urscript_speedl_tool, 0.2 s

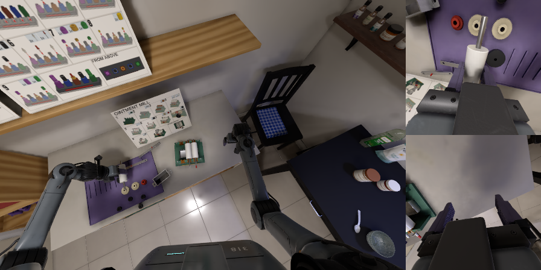R 189 823 265, 0 100 0, 100 0 6, 94. L -481 832 78, 17 98 6, -92 18 -34, 39. Base. Camera 940, 0 93 36, 100 0 0

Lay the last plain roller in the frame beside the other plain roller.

speedl(in_tool([0.000, 0.000, 0.000, 0.00, 0.00, 0.00]), a=5) # right
rq_move(0) # right
speedl(in_tool([-0.009, -0.277, -0.009, 0.47, 0.04, 0.15]), a=5) # left
rq_move(175) # left
set_base([0.000, 0.000, 0.00])
